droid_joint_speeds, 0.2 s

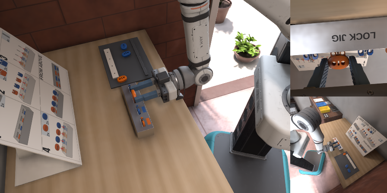R joints 107 59 132 130 92 -9, 82 -502 72, 54 -84 -9, 84 54 -1, 37. Torso joints 501. Base. Camera 542 -318 664, -60 -20 -78, -26 97 -5

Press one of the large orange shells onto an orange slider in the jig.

[0.00, 0.12, -0.07, 0.00, 0.03, -0.04, 0.74, 0.000, 0.000, 0.000, 0.00]
